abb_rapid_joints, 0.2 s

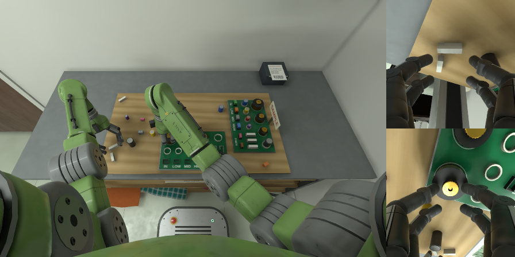R joints -39 7 48 52 135 133 -31, 451 121 62, -2 6 -100, -93 -38 0, 30, tips 19 -23 146, 18 23 146, -18 22 146, -18 -22 146. L joints 27 -3 81 10 66 -151 159, 407 350 57, -37 -24 -90, 54 -84 0, 52, tips 18 34 146, 18 -34 147, -18 -34 147, -18 34 147. Torso joints 710. Base. Head 0 60. Camera 100 2 740, 50 0 -87, 0 -100 0
T_ROB_R: MoveAbsJ [-38.8,6.9,47.9,51.8,134.6,133.2,-31.3], vmax, fine, tool0;
T_ROB_R: g_MoveTo 30.3;
T_ROB_R: Set_thumb [18.7,-23.0,146.5];
T_ROB_R: Set_index [18.4,23.3,146.3];
T_ROB_R: Set_middle [-18.4,22.3,146.1];
T_ROB_R: Set_ring [-18.4,-22.4,146.5];
T_ROB_L: MoveAbsJ [26.8,-3.0,81.1,10.2,65.8,-151.2,159.3], vmax, fine, tool0;
T_ROB_L: g_MoveTo 51.7;
T_ROB_L: Set_thumb [18.2,33.8,146.3];
T_ROB_L: Set_index [18.4,-33.9,146.5];
T_ROB_L: Set_middle [-18.4,-34.0,146.6];
T_ROB_L: Set_ring [-18.4,33.7,146.8];
Set_torso [710.4];
Set_base [0.0,0.0,0.0];
Set_head [0.1,60.1];

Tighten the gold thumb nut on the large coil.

T_ROB_R: MoveAbsJ [-38.9,5.1,52.7,47.0,134.5,133.5,-59.2], vmax, fine, tool0;
T_ROB_R: Set_thumb [18.7,-23.1,146.4];
T_ROB_R: Set_index [18.4,23.4,146.2];
T_ROB_R: Set_middle [-18.4,22.6,146.1];
T_ROB_R: Set_ring [-18.4,-22.3,146.3];
T_ROB_L: g_MoveTo 51.3;
T_ROB_L: Set_thumb [18.2,34.0,146.3];
T_ROB_L: Set_index [18.4,-33.6,146.5];
T_ROB_L: Set_middle [-18.4,-33.8,146.6];
T_ROB_L: Set_ring [-18.4,34.2,146.7];
